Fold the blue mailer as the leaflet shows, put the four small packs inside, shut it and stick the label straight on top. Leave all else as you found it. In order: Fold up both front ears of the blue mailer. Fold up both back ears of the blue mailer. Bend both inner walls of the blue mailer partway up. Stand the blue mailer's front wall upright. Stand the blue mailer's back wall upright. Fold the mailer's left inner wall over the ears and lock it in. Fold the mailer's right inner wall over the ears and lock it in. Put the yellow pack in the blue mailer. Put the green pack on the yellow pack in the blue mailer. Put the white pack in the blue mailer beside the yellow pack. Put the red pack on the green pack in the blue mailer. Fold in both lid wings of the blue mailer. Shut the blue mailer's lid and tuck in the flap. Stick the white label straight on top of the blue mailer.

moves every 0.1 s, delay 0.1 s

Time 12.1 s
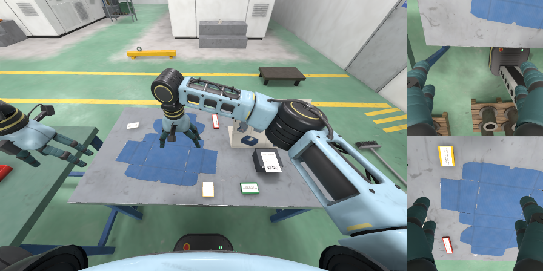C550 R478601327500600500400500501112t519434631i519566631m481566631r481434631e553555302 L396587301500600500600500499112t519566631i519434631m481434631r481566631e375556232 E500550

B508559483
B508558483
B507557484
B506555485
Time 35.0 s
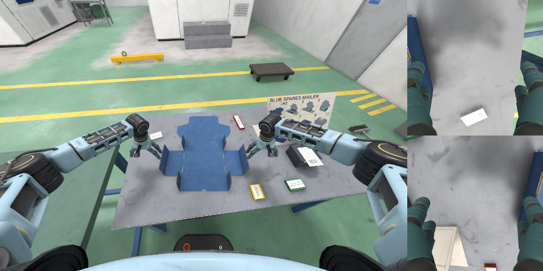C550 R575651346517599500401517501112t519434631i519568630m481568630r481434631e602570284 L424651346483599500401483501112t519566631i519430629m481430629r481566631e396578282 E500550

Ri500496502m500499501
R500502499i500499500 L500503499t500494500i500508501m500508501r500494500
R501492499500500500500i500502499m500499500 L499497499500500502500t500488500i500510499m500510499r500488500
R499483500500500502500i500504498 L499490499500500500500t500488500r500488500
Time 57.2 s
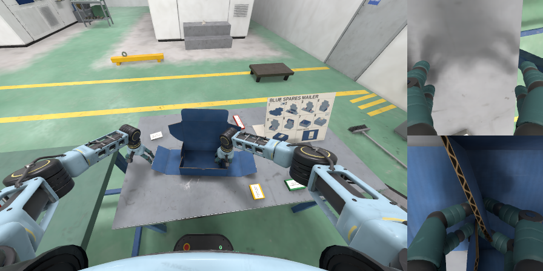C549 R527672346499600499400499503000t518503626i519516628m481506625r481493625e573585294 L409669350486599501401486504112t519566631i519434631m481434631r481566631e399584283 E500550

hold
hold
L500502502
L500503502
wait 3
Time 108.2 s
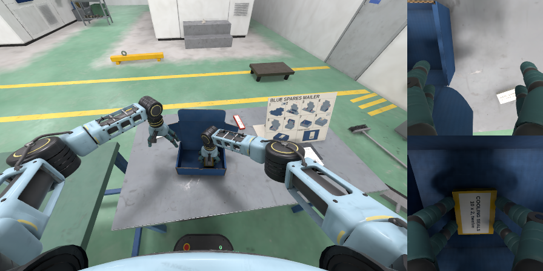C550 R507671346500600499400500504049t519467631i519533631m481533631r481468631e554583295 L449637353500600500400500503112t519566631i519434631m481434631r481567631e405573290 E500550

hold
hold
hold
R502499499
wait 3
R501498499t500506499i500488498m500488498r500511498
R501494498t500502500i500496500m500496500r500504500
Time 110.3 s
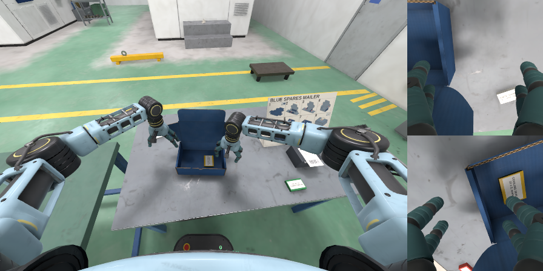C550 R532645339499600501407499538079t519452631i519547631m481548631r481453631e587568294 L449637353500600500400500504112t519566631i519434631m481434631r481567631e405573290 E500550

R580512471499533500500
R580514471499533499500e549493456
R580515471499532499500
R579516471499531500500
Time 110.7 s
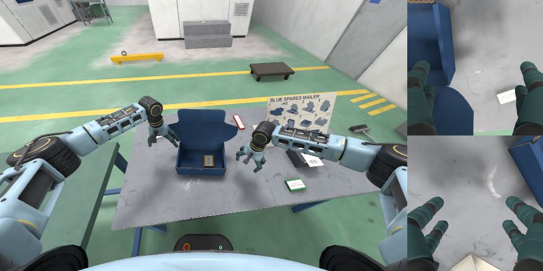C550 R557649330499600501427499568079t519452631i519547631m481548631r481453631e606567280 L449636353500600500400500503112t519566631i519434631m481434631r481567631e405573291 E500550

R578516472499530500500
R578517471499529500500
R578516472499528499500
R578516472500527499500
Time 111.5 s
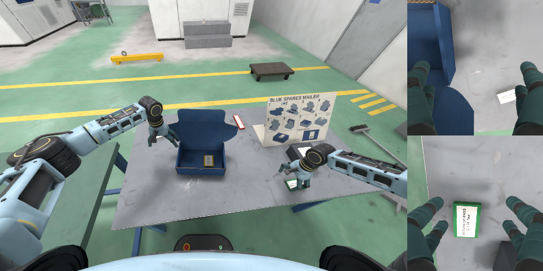C550 R605660313499600500480500598079t519452631i519547631m481548631r481453631e623562252 L449636353500600500400500503112t519566631i519434631m481434631r481567631e405573291 E500550

hold
hold
hold
hold
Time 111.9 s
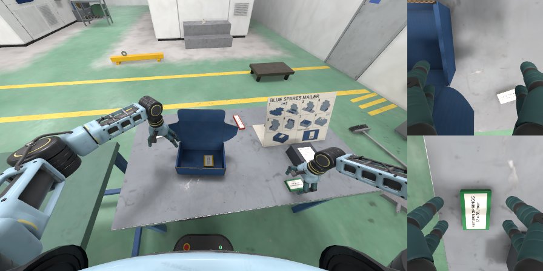C550 R611661311500600500486500599079t519452631i519547631m481548631r481453631e623561249 L449636353500600500400500503112t519566631i519434631m481434631r481567631e405573291 E500550

hold
hold
R498499499
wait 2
R498499499
hold
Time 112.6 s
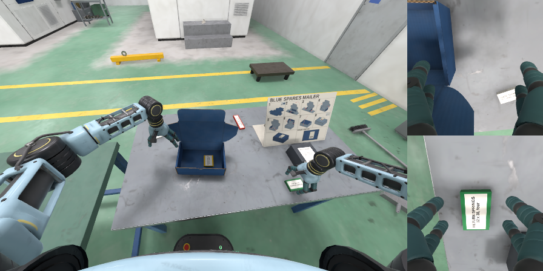C550 R610661311500600500485500599079t519452631i519547631m481548631r481453631e623561249 L449636353500600500400500503112t519566631i519434631m481434631r481567631e405573291 E500550

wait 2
R507509501t500504500i500496500m500496500r500504500
R514519502
R517525503t500504500m500496500r500504500
R514525502500499500500t500504500i500496500m500495500r500504500
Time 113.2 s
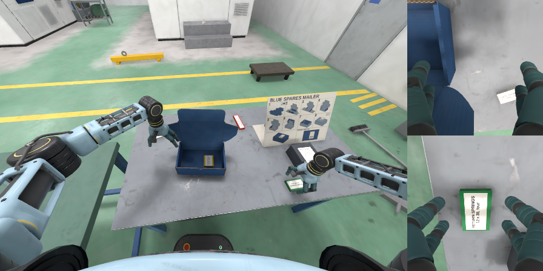C550 R612663311500600500485500599075t519455631i519545631m481546631r481455631e623562251 L449636353500600500400500503112t519566631i519434631m481434631r481567631e405573291 E500550

R510522501t500504500i500496500r500504500
R504517500t500504500i500496500m500495500r500504500e495506511
R501511499t500504500i500496500m500495500r500504500
Rt500505500i500496500m500495500r500504500
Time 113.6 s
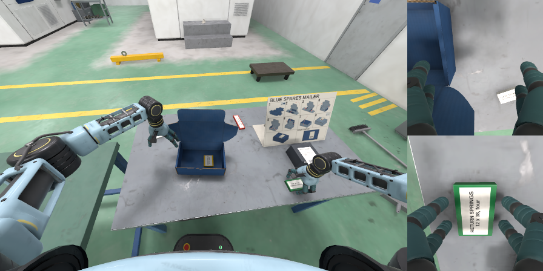C550 R616671312500600499485500599066t519459631i519541631m481541631r481459631e621566254 L449636353500600500400500503112t519566631i519434631m481434631r481567631e405573291 E500550

Rt500505500i500496500m500495500r500504500
Rt500505500i500495500m500495500r500505500
Rt500505500i500495500m500495500r500505500
Rt500505500i500495500m500495500r500505500
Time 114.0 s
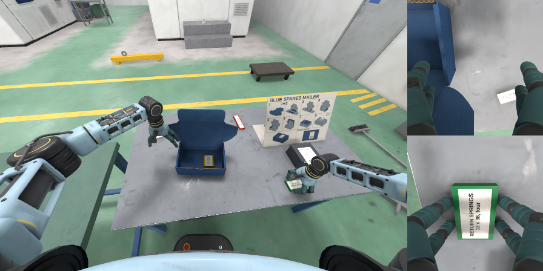C550 R616672312500600500485500599056t519465631i519537631m481536631r481463631e621566255 L449637353500600500400500503112t519566631i519434631m481434631r481567631e405573291 E500550

Rt500500499i500495500m500500499r500505500
Rt500503499i500496499m500496499r500504499
Rt500507498i500490498m500490498r500509498
Rt500511498i500485497m500483497r500515497
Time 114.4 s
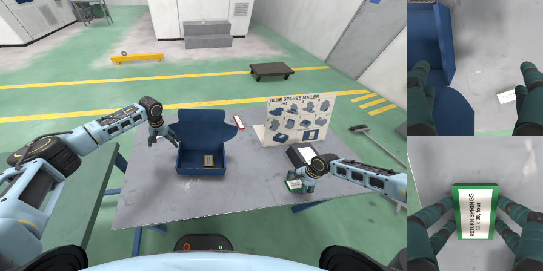C550 R616672312500600500485500599052t519466631i519535632m481535631r481466631e621566255 L449637353500600500400500503112t519566631i519434631m481434631r481567631e405573291 E500550

R499497499i500484497r500515497
R498487499
R493476501500499500500
R474471506500492500500
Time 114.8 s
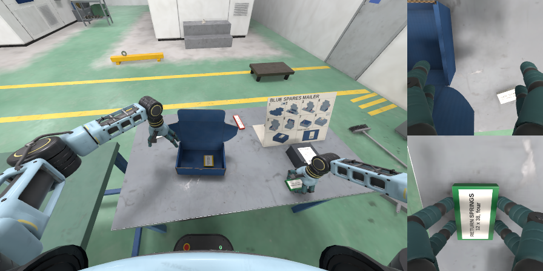C550 R616671312500600500485500599050t519468630i519533631m481533631r481467631e621566255 L449637353500600500400500504112t519566631i519434631m481434631r481567631e405573291 E500550

R453472512500483500500
R435474518500477500500
R426476521500473500500
R422476523500472500500e485504535
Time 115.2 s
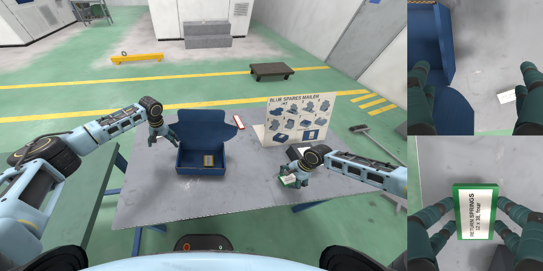C550 R601662316500600500468500595050t519468630i519533631m481533631r481467631e621564255 L449637353500600500400500503112t519566631i519434631m481434631r481567631e405573291 E500550

R421477524500472500500
R422477525501471500500
R422478525500471501500
R422479525500471501500
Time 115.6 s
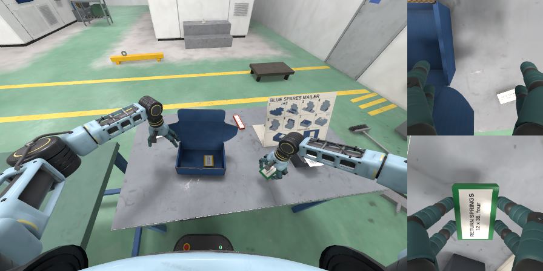C550 R577655325500600500440500580050t519468630i519533631m481533631r481467631e616565266 L449636353500600500400500503112t519566631i519434631m481434631r481567631e405573291 E500550

R421479525500471501500
R420481525500471500500e455503547
R420483525501471500500e449502546
R420485525501471500500e443503543
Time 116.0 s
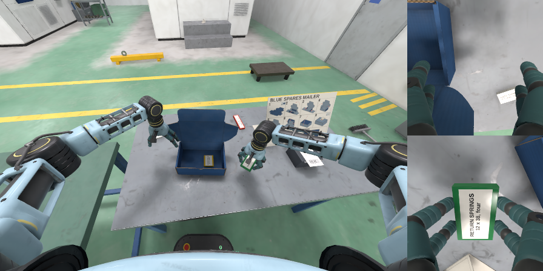C550 R552649333500600499418500557050t519468630i519533631m481533631r481467631e605567281 L449636353500600500400500504112t519566631i519434631m481434631r481567631e405573291 E500550

R419487523501471501500e438504539
R418491522501471501500e433504534
R419495520501471501500e428505529
R426504517501473501500
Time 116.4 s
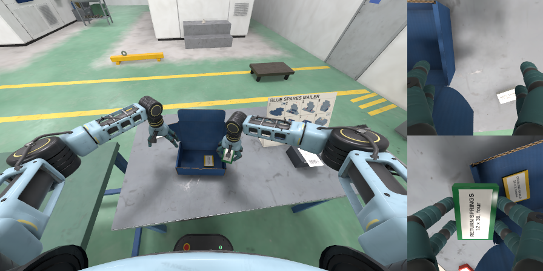C550 R527646341500600499404500528050t519468630i519533631m481533631r481467631e587568294 L449637353500600500400500503112t519566631i519434631m481434631r481567631e405573290 E500550

R437513514501477500500
R457528509501485500500
R476540504
R491547501501497501500
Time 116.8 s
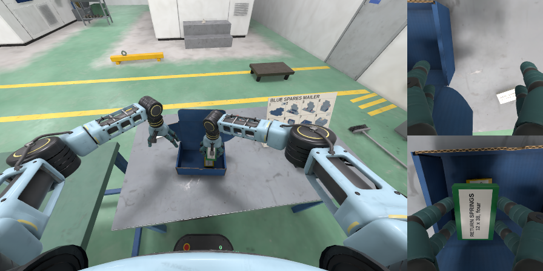C550 R508651346500600499400501505050t519468630i519533631m481533631r481467631e566571299 L449637353500600500400500503112t519566631i519434631m481434631r481567631e405573290 E500550

R499548499
R502540499
R502530499
R502518499
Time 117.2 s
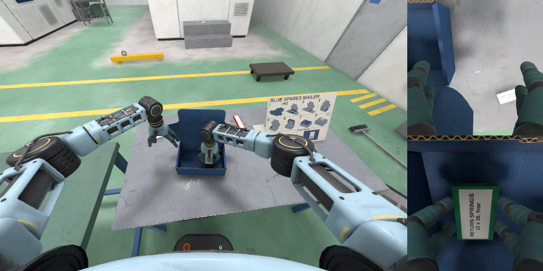C550 R507665346500600499400500503050t519468630i519533631m481533631r481467631e557579297 L449637353500600500400500503112t519566631i519434631m481434631r481567631e405573290 E500550

hold
hold
hold
hold
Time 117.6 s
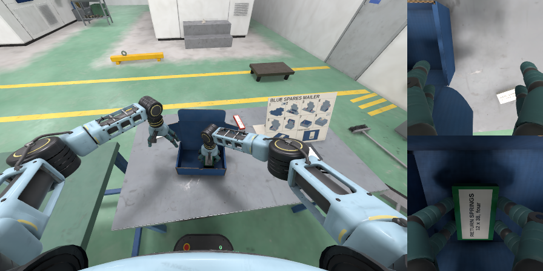C550 R507668346500600500400500503050t519468630i519533631m481533631r481467631e556581296 L449637353500600500400500503112t519566631i519434631m481434631r481567631e405573290 E500550

hold
hold
R502499498
R503499498
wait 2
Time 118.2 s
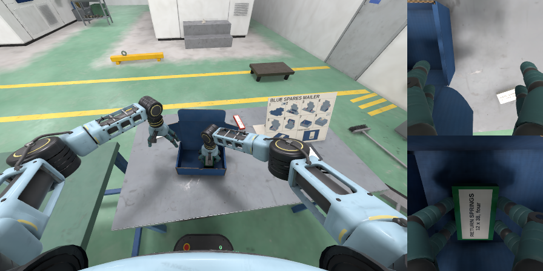C550 R507668346500600500400500504050t519468630i519533631m481533631r481467631e556582296 L449637353500600500400500504112t519566631i519434631m481434631r481567631e405573290 E500550

hold
hold
R501498499t500505500i500492499m500492499r500507499 L495502496500486500500t500488500i500512500m500512500r500488500
R501495499t500499500i500499500m500499500r500499500 L490504493500473500500
R501479499t500498500i500502500m500502500r500498500e507487506 L485507491500463500500t500489499i500511499m500511499
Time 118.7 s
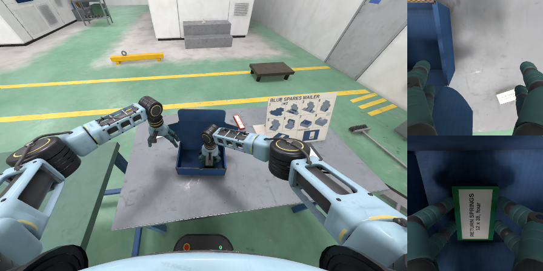C550 R507668346500600500400500503050t519468630i519533631m481533631r481467631e556581296 L449637353500600500400500501111t519564632i519436632m481436632r481564632e405573290 E500550

R501461499t500496500i500504500m500504500r500496500 L483508490500458500500t500490499i500510499m500510499r500491499
R501447498t500493500i500508500m500508500r500493500 L483508489500457500500t500490500i500510500m500511500r500490500
R505441498t500493500m500508500r500493500 L482508489500456500500t500495500i500505500m500505500r500491499
R517440497i500505500m500505500r500495500 L483508490500456500500t500497500i500505500m500505500r500496500
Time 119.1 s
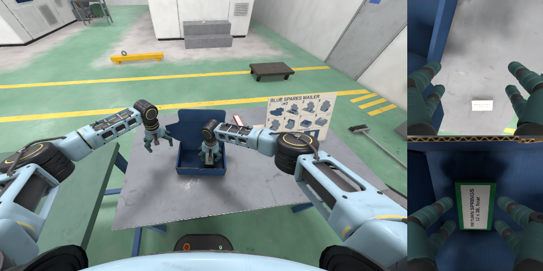C550 R507659346500600500400500504058t519463631i519537631m481537631r481463631e561576298 L444639350500600500409500459082t519548631i519450631m481450631r481551631e401575287 E500550

R532441496i500502500r500498500 L483508490500456500500i500501500m500501500r500501500e490502491
R549443495 L483508490500457501500t500492500i500511500m500511500r500492500
R561445495 L483508489500457501500t500499500i500501500m500501500r500499500
R568446494e559471484 L483508489500456501500r500498500
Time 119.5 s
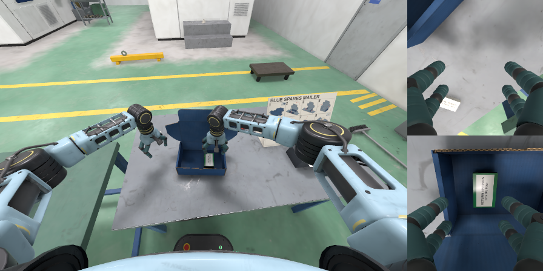C550 R515641346499600501400499504067t519458631i519542631m481541631r481459631e574567299 L438642347500600500438500421073t519544631i519455631m481455631r481546631e397576283 E500550

R570447493e557470479 L483508489500456500500i500497500m500497500
R570447493 L482508490500456500500
R570447493 L483507490500459500500
R571447494 L487505493500470500500
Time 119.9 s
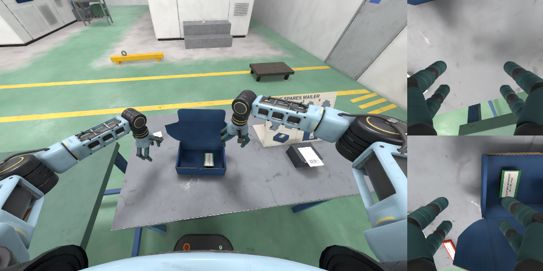C550 R536624344499600501400499504067t519458631i519542631m481541631r481459631e593558293 L432644344500600500482500402073t519544631i519455631m481456631r481544631e393577279 E500550

R567450494 L493503495500483500500
R550463495
hold
L500499499
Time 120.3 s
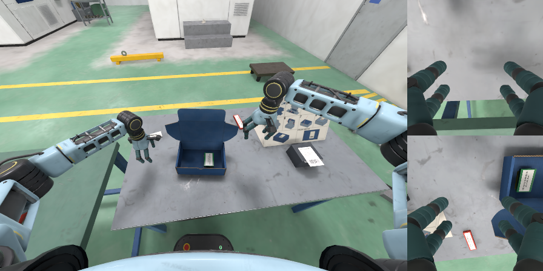C550 R556608343499600501400499504067t519458631i519542631m481541631r481459631e605552283 L429646343500600499508499400073t519544631i519455631m481455631r481544631e392578277 E500550

hold
hold
hold
R501499498
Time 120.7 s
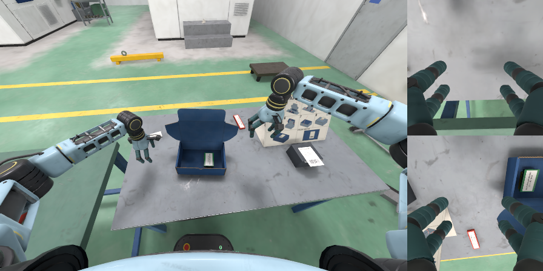C550 R559606342499600500400499503067t519458631i519542631m481541631r481459631e607551282 L429646343500600499508499400073t519544631i519455631m481455631r481544631e392578277 E500550

B505498504
B513494510
B523490518
B532487524
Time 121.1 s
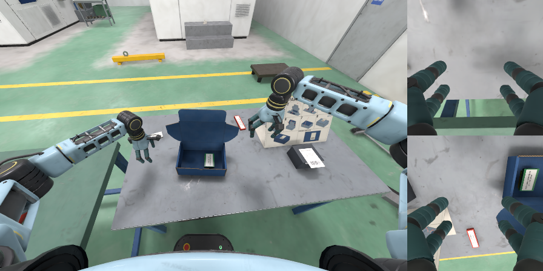C549 R559605343500600501400500504067t519458631i519542631m481541631r481459631e607551284 L429645344500600500508500400073t519544631i519455631m481455631r481544631e392578279 E500550

B540485530
B545483534
B548481537
B550480538
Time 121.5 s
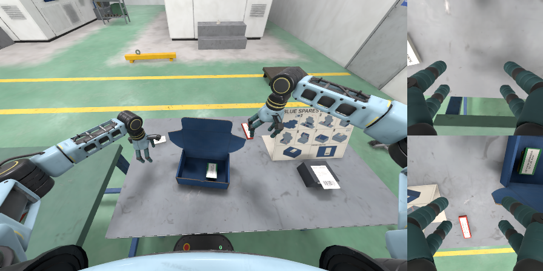C550 R559606343499600500400499504067t519458631i519542631m481541631r481459631e606551282 L429646343500600499508499400073t519544631i519455631m481455631r481544631e392578278 E500550

B550480539
B548481537
B544483534
B538485529
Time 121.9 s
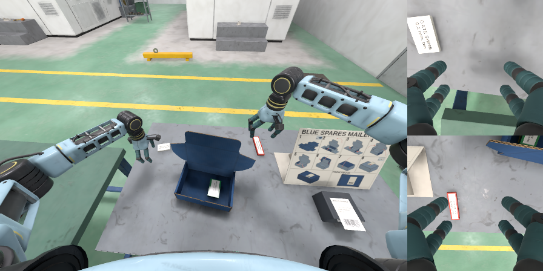C550 R559606342499600500400499504067t519458631i519542631m481541631r481459631e606551282 L429646343500600499508499400073t519544631i519455631m481455631r481544631e391578277 E500550

B531488524
L499499497 B523491518
B514495511
hold
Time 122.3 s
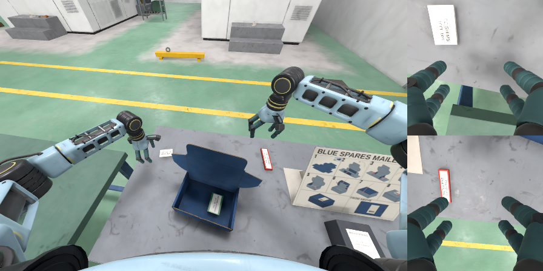C550 R559606342499600500400499503067t519458631i519542631m481541631r481459631e607551280 L429646342500600499508499400073t519544631i519455631m481455631r481544631e391577276 E500550

hold
L512508508 B500500500
L525517520
L537526530
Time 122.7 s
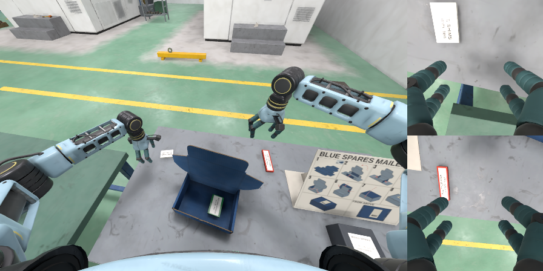C550 R559605342500600500400500504067t519458631i519542631m481541631r481459631e607551282 L430646344500600500508500400073t519544631i519455631m481455631r481544631e392578278 E500550

L542529533
L543528532
L541526530502500500500
L529518521
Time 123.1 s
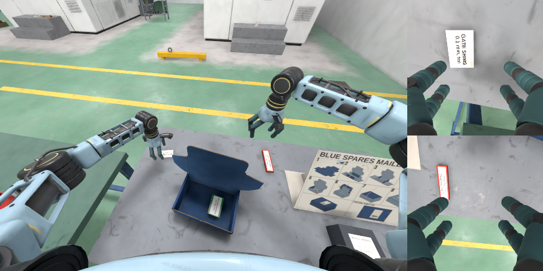C550 R559606342500600500400500504067t519458631i519542631m481541631r481459631e607551281 L442655353500600498508498400073t519544631i519455631m481455631r481544631e407583286 E500550

L517510511
hold
hold
hold
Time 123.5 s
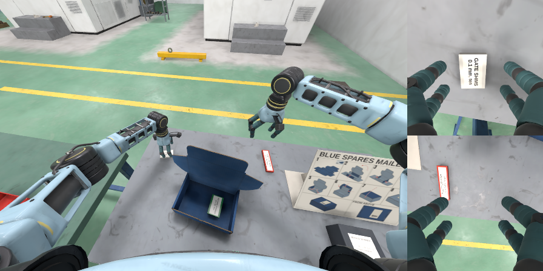C550 R559606342499600500400499504067t519458631i519542631m481541631r481459631e607551282 L449660359500600499508499400073t519544631i519455631m481455631r481544631e417584291 E500550

hold
L494511499t500495500i500505500m500504500r500496500
L489521499500499500500
L487527499t500495500m500504500r500496500
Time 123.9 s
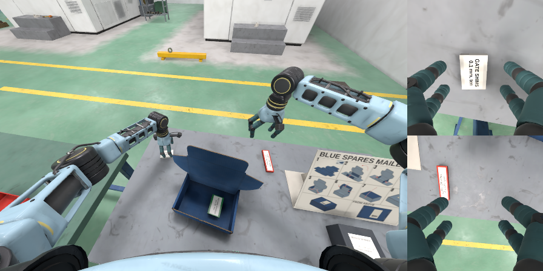C550 R559606342499600500400499504067t519458631i519542631m481541631r481459631e607551282 L449660359500600500508500400071t519544631i519456631m481456631r481544631e418585291 E500550

L489526499t500495500i500505500m500504500r500496500
L493522499t500495500i500505500m500505500r500496500
L496517498t500495500i500505500r500496500
L499511498t500495500i500505500m500505500r500495500
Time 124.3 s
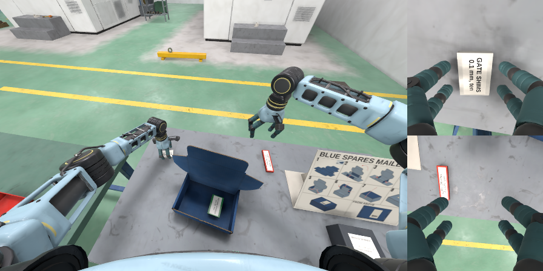C550 R559606342500600500400500504067t519458631i519542631m481541631r481459631e607551282 L445669359500600500509499400059t519537631i519462631m481461631r481539631e421587291 E500550

Lt500495500i500505500m500505500r500495500
Lt500495500i500505500m500505500r500495500
Lt500495500i500505500m500505500r500495500
Lt500500501i500501500m500505500r500495500
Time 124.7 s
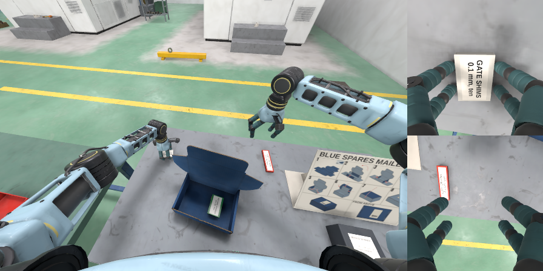C550 R559606342499600500400499504067t519458631i519542631m481541631r481459631e607551282 L445672359500600500509500400048t519531631i519467631m481466631r481534631e422588291 E500550

Lt500501500m500501500r500495500
Lt500499500r500499500
Lt500494499i500507499m500506499r500494499
L500497498t500491498i500513497m500513497r500487497
